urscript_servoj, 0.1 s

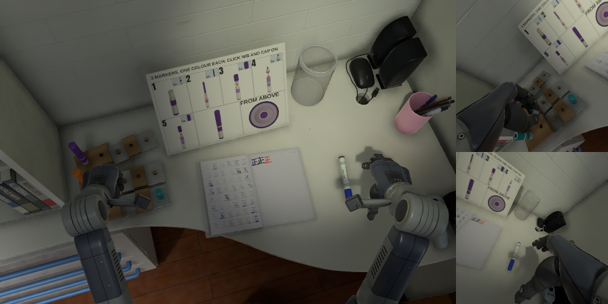R joints -57 33 52 118 -27 -98 -13, 458 -129 206, 0 0 -100, 100 0 0, 96, tips 15 -12 123, 21 106 124, 4 106 125, -13 107 122, -28 104 102. L joints 84 31 -53 99 35 -79 -12, 440 456 126, 0 0 -100, -98 -18 0, 5, tips 15 -35 124, 24 -55 125, 6 -55 125, -10 -41 59, -21 -40 54. Torso joints 581. Base. Camera 137 178 1132, 39 1 -92, 7 -100 1
servoj([-0.9974, 0.5839, 0.9123, 2.0662, -0.4634, -1.7123, -0.2248]) # right
rq_move(0) # right
set_thumb([0.015, -0.012, 0.123]) # right
set_index([0.021, 0.106, 0.124]) # right
set_middle([0.004, 0.106, 0.125]) # right
set_ring([-0.013, 0.107, 0.122]) # right
set_little([-0.028, 0.104, 0.102]) # right
servoj([1.4736, 0.5412, -0.9309, 1.7224, 0.6078, -1.3836, -0.2007]) # left
rq_move(243) # left
set_thumb([0.015, -0.035, 0.124]) # left
set_index([0.024, -0.055, 0.125]) # left
set_middle([0.006, -0.055, 0.125]) # left
set_ring([-0.010, -0.041, 0.059]) # left
set_little([-0.021, -0.040, 0.054]) # left
set_torso([0.581])
set_base([0.000, 0.000, 0.0000])

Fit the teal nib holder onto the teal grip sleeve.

servoj([-0.9968, 0.5853, 0.9116, 2.0661, -0.4647, -1.7133, -0.2257]) # right
servoj([1.5119, 0.6152, -0.8772, 1.6522, 0.7054, -1.4014, -0.2861]) # left
rq_move(255) # left
set_thumb([0.015, -0.040, 0.123]) # left
set_index([0.024, -0.052, 0.124]) # left
set_middle([0.006, -0.053, 0.124]) # left
set_ring([-0.010, -0.042, 0.060]) # left
set_base([0.000, 0.000, 0.0001])
